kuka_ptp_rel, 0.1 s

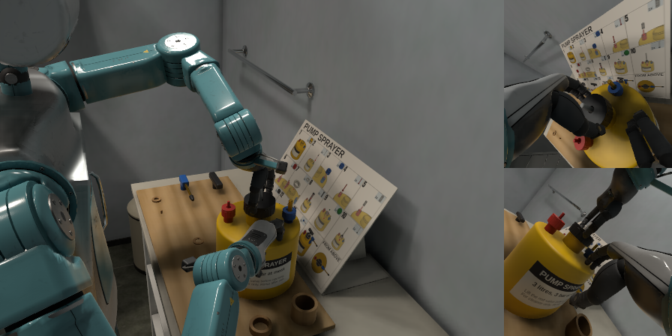R joints 24 39 -46 129 9 -42 33, 449 -55 151, 44 34 -83, 66 52 55, 70, tips 15 5 125, 24 89 125, 6 89 125. L joints 109 6 -105 98 76 -102 138, 471 42 220, 0 0 -100, -67 -74 0, 63, tips 15 -8 125, 24 -87 126, 5 -86 125. Torso joints 326. Base. Camera 143 -644 696, 36 81 -47, 92 -39 5

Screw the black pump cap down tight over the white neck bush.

R: PTP_REL {A1 -0.14, A2 0.01, A3 -0.02, A4 -0.16, A5 -0.08, A6 0.23, A7 0.00}
R: GRIP(54.9)
L: PTP_REL {A1 1.34, A2 3.26, A3 -1.81, A4 4.60, A5 -3.99, A6 6.54, A7 -7.74}
L: GRIP(48.3)
L: SET_thumb({thumb_x 0.3, thumb_y -1.0, thumb_z -0.8})
L: SET_index({index_x 0.6, index_y 1.7, index_z -1.0})
L: SET_middle({middle_x 0.8, middle_y 1.4, middle_z -1.1})
SET_torso({t1 1.0})
